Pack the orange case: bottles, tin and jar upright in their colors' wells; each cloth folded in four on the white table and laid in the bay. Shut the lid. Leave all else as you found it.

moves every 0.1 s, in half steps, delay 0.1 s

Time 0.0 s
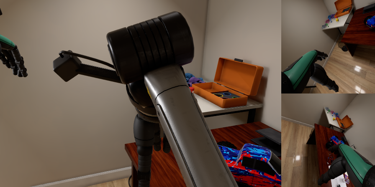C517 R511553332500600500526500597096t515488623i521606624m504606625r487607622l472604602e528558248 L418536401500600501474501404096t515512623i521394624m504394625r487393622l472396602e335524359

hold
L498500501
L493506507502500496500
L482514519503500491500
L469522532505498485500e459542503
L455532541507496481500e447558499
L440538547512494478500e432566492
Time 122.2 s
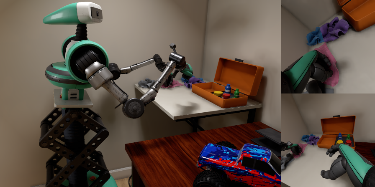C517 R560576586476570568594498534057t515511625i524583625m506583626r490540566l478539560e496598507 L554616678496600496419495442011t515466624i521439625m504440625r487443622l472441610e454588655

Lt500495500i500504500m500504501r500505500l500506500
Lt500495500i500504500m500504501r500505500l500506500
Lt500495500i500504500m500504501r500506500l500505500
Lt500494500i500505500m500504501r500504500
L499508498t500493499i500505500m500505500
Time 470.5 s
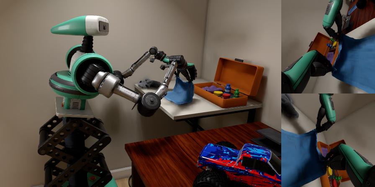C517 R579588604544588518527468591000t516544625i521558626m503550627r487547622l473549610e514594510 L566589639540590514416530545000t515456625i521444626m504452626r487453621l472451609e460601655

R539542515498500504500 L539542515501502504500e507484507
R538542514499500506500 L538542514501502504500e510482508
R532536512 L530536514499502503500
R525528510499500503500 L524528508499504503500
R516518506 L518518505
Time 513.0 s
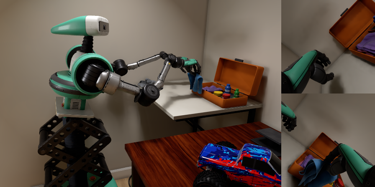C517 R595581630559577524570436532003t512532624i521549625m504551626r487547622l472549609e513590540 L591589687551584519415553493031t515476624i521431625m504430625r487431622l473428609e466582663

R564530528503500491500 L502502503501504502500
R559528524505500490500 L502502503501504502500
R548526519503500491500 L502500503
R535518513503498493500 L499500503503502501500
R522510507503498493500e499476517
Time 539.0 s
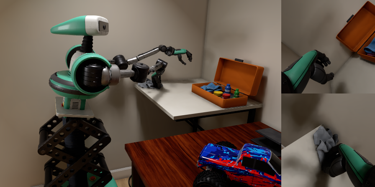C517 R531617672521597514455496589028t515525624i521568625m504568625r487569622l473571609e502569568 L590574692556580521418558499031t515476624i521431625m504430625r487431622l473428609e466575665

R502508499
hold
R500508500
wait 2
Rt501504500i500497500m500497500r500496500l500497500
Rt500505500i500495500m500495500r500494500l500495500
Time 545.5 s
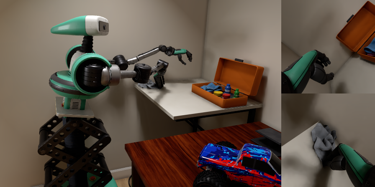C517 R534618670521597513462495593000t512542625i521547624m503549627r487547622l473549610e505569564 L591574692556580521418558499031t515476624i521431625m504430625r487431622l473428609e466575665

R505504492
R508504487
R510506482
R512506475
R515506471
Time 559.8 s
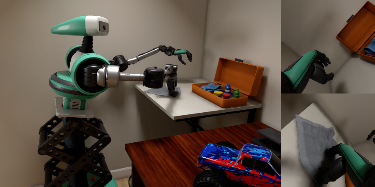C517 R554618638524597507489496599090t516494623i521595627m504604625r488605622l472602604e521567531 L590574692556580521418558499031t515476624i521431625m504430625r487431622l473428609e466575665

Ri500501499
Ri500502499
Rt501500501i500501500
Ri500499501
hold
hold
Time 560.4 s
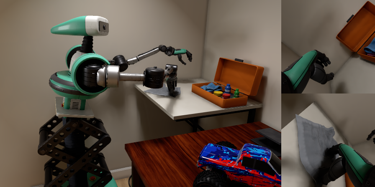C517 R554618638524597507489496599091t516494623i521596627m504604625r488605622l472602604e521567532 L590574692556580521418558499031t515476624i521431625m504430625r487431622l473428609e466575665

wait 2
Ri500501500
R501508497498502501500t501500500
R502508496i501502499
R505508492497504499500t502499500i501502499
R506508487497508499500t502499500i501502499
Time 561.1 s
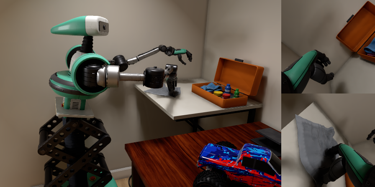C517 R554618638524597506490496599091t516494623i521598626m504604625r488605622l472602604e521567531 L590574692556580521418558499031t515476624i521431625m504430625r487431622l473428609e466575665

R505508482500510500500
R506508477500512500500
R509508473500514500500t503499500i500497501
R509508470500514500500i500496501
R509508470498514501500i499495501
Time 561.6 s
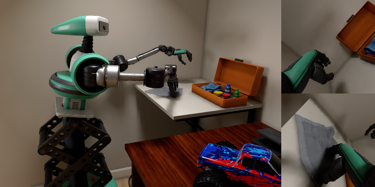C517 R555618633525597504500496600093t516494623i521600626m504604625r488605622l472602604e522565526 L590574693556580521418558499031t515476624i521431625m504430625r487431622l473428609e466575665

R509508470498516501500
R509508470500516500500i499496501
R508508468500516500500i500496501
R509508470500516500500i500495501
R509508470500516500500
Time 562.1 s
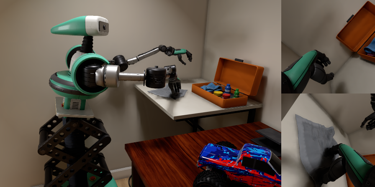C517 R557618626525597500514496599091t517494623i520597626m504604625r488605622l472602604e522564520 L590574693556580521418558499031t515476624i521431625m504430625r487431622l473428609e466575665

R507508471498516501500
R508508468498516501500
R509506470500514500500
R509506470500514500500
R509506470500516500500i501497501
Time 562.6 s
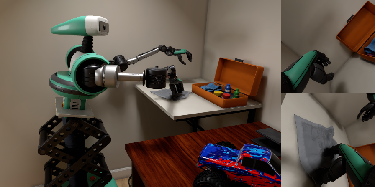C517 R559618619525597497527496596091t517494623i520595627m504604625r488605622l472602604e522563514 L590574693556580521418558499031t515476624i521431625m504430625r487431622l473428609e466575665

R508506468498516501500
R507506471498516501500
R507506471500516500500i500498500
R509506470500516500500
R509506470498516501500i500499500
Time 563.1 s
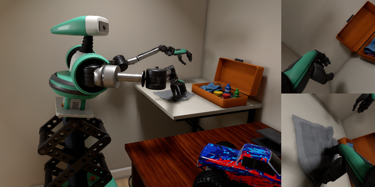C517 R561618612524597494540496592090t518493623i521594627m504604625r488605622l472602604e522563509 L590574693556580521418558499031t515476624i521431625m504430625r487431622l473428609e466575665

R507506471498514501500
R505506475500512500500
R506506480499510498500i499499500
R503506483497508499500
R502506489498506501500
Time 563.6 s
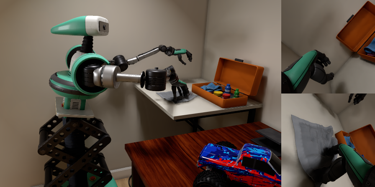C517 R563618607523597491549496587091t518493623i521595627m504604625r488605622l472602604e521563507 L590574692556580521418558499031t515476624i521431625m504430625r487431622l473428609e466575665

hold
hold
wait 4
Ri501498500
Le509512485
L501502497e516518473
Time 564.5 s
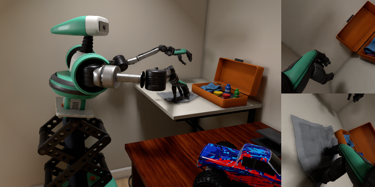C517 R563618606522597490551497586091t518493623i521595626m504604625r488605622l472602604e521563506 L590574693556580521418558499031t515476624i521431625m504430625r487431622l473428609e466576664

Ri500497501 Le516518470
L502500499500502500500e515512471
Ri500496501 Le516510470
R501506497500500500500i500497501 L502502499e516510470
L501502497e514508470
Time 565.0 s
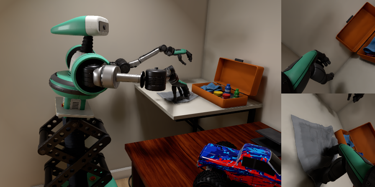C517 R563618606522597490551497586091t518493623i521594627m504604625r488605622l472602604e521563506 L591574693556580520418558499031t515476624i521431625m504430625r487431622l473428609e471580656

Ri500498500 Le512504475
Ri500499500
hold
Ri500499500 L502500499
Ri501500500
hold
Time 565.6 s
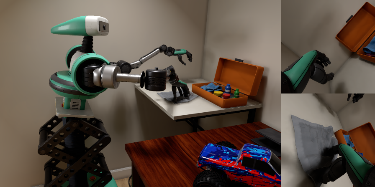C517 R563618606522597490551497586091t518493623i520594627m504604625r488605622l472602604e521563506 L591575693556580521418558499031t515476624i521431625m504430625r487431622l473428609e472580653

R501504497
R501500497
R501494497i500501500
R501484497
R502474499t498498500i499503499
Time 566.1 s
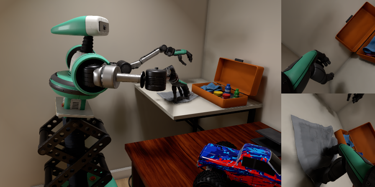C517 R563617605522597490551497586091t518493623i521596627m504604625r488605622l472602604e521562506 L591575692556580521418558499031t515476624i521431625m504430625r487431622l473428609e472580653

R500474500t497497500i500507498
R498482501t497497500i500508498
hold
hold
hold
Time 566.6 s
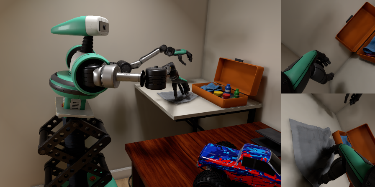C517 R563613605522597490551497586096t515490623i521604625m504604625r488605622l472602604e521561506 L591575692556580521418558499031t515476624i521431625m504430625r487431622l473428609e472580653

R499498498500496500500t500507501i500495501m500497500r500498500l500497501 L495500492499500503500t500499500i500501500m500501500r500501500l500501500
R498496497500494500500t500512501i500489501m500491500r500492500l500493503 L490502480501502504500
R497496495500490500500t500515500i500486500m500488500r500488500l500489505 L486506468501504504500e487528506
R497494495500486500500t500512500i500489500m500488500r500489500l500488503 L481510457502504506500e482532512
R497492495502480499500t500512500i500490500m500488500r500488500l500487501 L475514447501506509500e477534515
R493492493502476499500t500514500i500488500m500488500r500488500l500489500 L468516437500508512500e474534519
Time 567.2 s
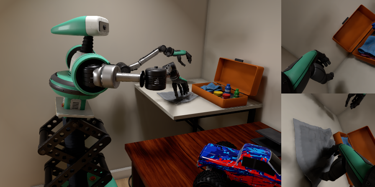C517 R563612604523597492543497590068t515506624i521589625m504591625r488592622l473586610e520561503 L587576684553582520416554501029t515475624i521432625m504431625r487432622l473429609e469587655

R492494491500474500500t500513500i500489500m500488500r500488500l500490499 L465522432500508514500e473530525
R493494493501474502500t500511500i500489500m500488500r500488500l500495500 L466522434500510514500e476526518
R496492491501476502500t500509500i500489500m500488500r500488500l500495500 L464522438500510512500e481526508
R495496492500476500500t500502500i500494500m500495500r500493500l500496500 L462522441500510512500
R493496493500474500500t500502500i500496500m500495500r500495500 L459522445502514513500
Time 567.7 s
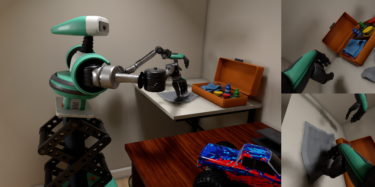C517 R561610603525597499521496598033t515523624i521571626m504572625r488573622l473573609e519561498 L578583667545588517411544509029t515475624i521432625m504431625r487432622l473429609e462595658

R492496491501474502500i500498500m500499500r500497500 L459524448504520514500
R493498490501476502500t500506499i500496499m500498500 L457526449508526512500
R495498492500476500500t499500500i500499500 L455526450508528512500
R495498492500474500500t500504499i500498499m500498499 L455526453508530512500
R492500491500474500500t500499500i500501500m500499500 L455528453508530512500
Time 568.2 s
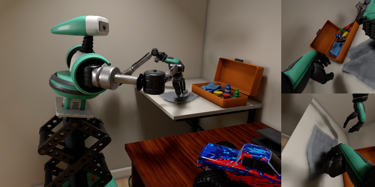C517 R559609601525597505498495600027t515526624i521567625m504569625r488569622l473571609e519564496 L566590652538591514410533530029t515475624i521432625m504431625r487432622l473429609e457601659

R493500490500474500500i500501500e499502498 L454530456508530512500
R493500490500474500500 L455528460508530512500
R492500491500476500500 L455528465508530512500
R492504491498476501500 L458528468508528512500
R495502492498474501500 L459528474507528510500
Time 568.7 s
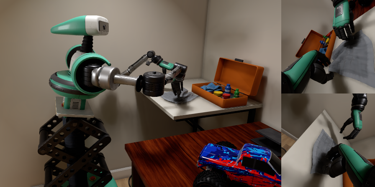C517 R557609598523597511475495597027t515526624i521568625m504568625r488569622l473571609e518565495 L553598641532594511419521555029t515475624i521432625m504431625r487432622l473429609e452605661

R493504493500474500500 L460526479508530509500
R492504491500476500500 L461528480507532507500
R492504491500476500500 L464526481506532506500
R493504490500474500500 L465526483506530506500
R493506490500474500500 L466526484507528507500
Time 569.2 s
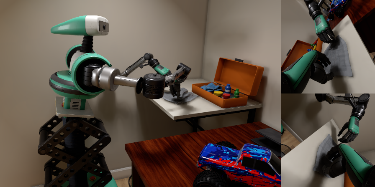C517 R556610596520597516452495588027t515526624i521568625m504568625r488569622l473571609e519568497 L543606635529595510437511577029t515475624i521432625m504431625r487432622l473429609e447607663

R495504492500480500500 L472522487506524506500
R494504494498484501500 L479516490505520504500
R495502496498488501500 L487510494504514502500
R496502498500492500500 L491506497501510502500
L494504499501504502500
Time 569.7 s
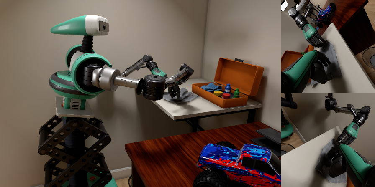C517 R554612594517597519439496579027t515526624i521568625m504568625r488569622l473571609e519569498 L537611632528596510452505588029t515475624i521432625m504431625r487432622l473429609e445608664

hold
hold
hold
Le509516477
Re502492499 L500500500e514530455
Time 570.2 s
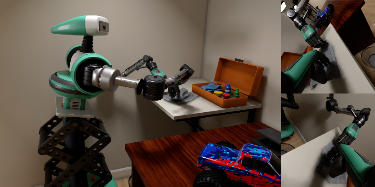C517 R554612594517597519438496579027t515526624i521568625m504568625r488569622l473571609e519570498 L537611632527596510453504588029t515475624i521432625m504431625r487432622l473429609e445608664

Le516532444
L499500498e518526443
Le517520449
hold
R500498500
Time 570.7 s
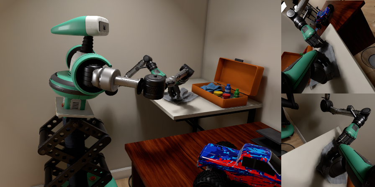C517 R554612594517597519438496579027t515526624i521568625m504568625r488569622l473571609e519569498 L537611632527596510453505588029t515475624i521432625m504431625r487432622l473429609e449615650

hold
hold
R499502498 L498502497500502500500
R496504498 L495504496e494498509
R494510499 L492510495500504500500e488498515
R494514499 L492514495500506500500e488500515
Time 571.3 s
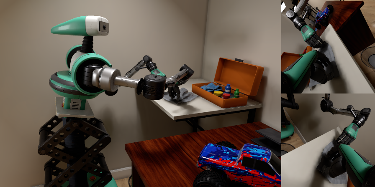C517 R554612594517597519438496579027t515526624i521568625m504568625r488569622l473571609e519569498 L536612632527596510454504589029t515475624i521432625m504431625r487432622l473429609e449615651

R494518499 L495518496
R496516498 L497518499500502500500
R499512498 L497512499
R500508500 L497508499
hold
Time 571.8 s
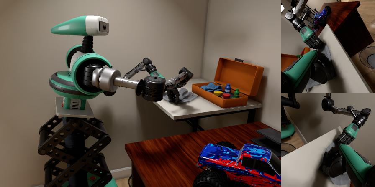C517 R553616594517597519438496579027t515526624i521568625m504568625r488569622l473571609e518570497 L535616631527596509456504590029t515475624i521432625m504431625r487432622l473429609e446616653

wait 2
R500500500 L500500500
R500504500 L502502499
R500506500 L502504499
R501506502 L501506502
R501506502 L501506502
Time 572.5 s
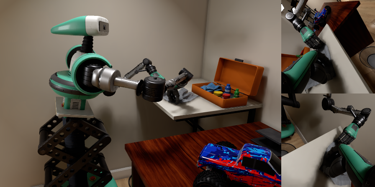C517 R553617594517597519438496579027t515526624i521568625m504568625r488569622l473571609e518571497 L535617631527596509456504590029t515475624i521432625m504431625r487432622l473429609e446617652

R500508500 L501506502
Rt500500501 L503506501
R501508502498500501500 L503506501
Rt500499501
Lt500499500
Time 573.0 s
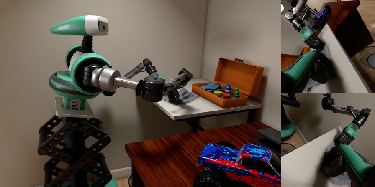C517 R553618594517597518438496579027t515526624i521568625m504568625r488569622l473571609e519571498 L535617631528596509456504590029t515475624i521432625m504431625r487432622l473429609e445617652

Li500500501
Ri501501501
hold
Rt501499500
R500508500498500501500 L501508502498500501500i500499500
R500508500497500499500i500502500
R500510500 Lt501500500
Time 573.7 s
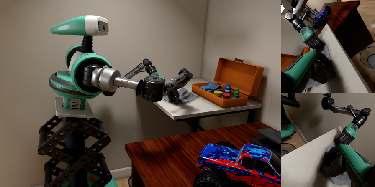C517 R553617594518597518439496579027t515525624i521567626m504568625r488569622l473571609e519571498 L535617631528596508456505590028t514474624i521432626m504431625r487432622l473429609e445617652

R500510500497500499500i500503500
hold
Li501499500
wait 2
R501508502500500500500t501505500i500497501m500495500r500495500l500495500 L503506501t501496500i500504500m500505500r500506500l500505500
R499510503 L503506498498502501500
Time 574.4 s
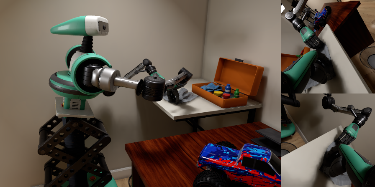C517 R553618594518597517439497579028t515525624i521567625m504568625r488569622l473571609e519571498 L535617631528596508456505590028t515474624i521432625m504432625r487432622l473429609e445617652

R498510504t500505500i500496500m500495500r500495500l500495500 L504508495t500496500i500505500m500505500r500506500l500505500
R498510504t500505500i500495500m500495500r500495500l500495500 L504508495500500500500t500496500i500505500m500505500r500506500l500505500
R499510506t500504500i500495500m500495500r500495500l500495500 L506508494t501496500i500505500m500505500r500506500l500505500
R499510506t501505500i500496500m500495500r500495500l500495500 Lt501496500i500505500m500505500r500506500l500505500
R499510503t501505500i500495500m500495500r500494500l500495500 L505508497t501496500i500505500m500505500r500506500l500505500
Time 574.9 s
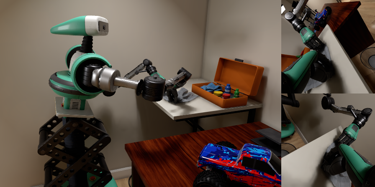C517 R552617596518597518439497579013t515532625i521560625m504560625r488561622l473562609e519571498 L536617630528596507457506590015t514469624i521439625m504440625r487442622l472438609e446617652

R499510503t500505500i500496500m500495500r500495500l500495500 L505508497t500496500i500505500m500505500r500506500l500505500
R499510503t500506500i500496500m500495500r500494500l500495500 L505508497t500495500i500505500m500505500r500506500l500505500
R501510502t500506500i500495500m500495500r500494500l500495500 Lt500495500i500505500m500506500r500506499l500505500
Rt501506500m500495500r500494500l500495500 Lt500495500i500505500m500506500r500505499l500505500
Rt501507500i501495500m500495500r500494500l500495500 Lt500495500i500506500m500506500l500505500
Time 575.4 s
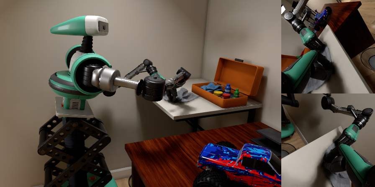C517 R551617597518597518439497579000t514538625i521554626m504552626r488551622l472554609e519571499 L536617628528596507457506590002t515463625i521445626m504448626r487452621l472447609e446617651

Rt501508499m500494499l500495500 Lt500494499i500501499m500505499l500505500
Rt501506498i500497499m500498499 Lt501492499
Rt501511496i499494498m500496498 Lt501493499i500504499m500503498
Rt501516495i499492497m500495498 Lt501490497i500507499m500504498l501500500
Lt501487496i500509498m500506497
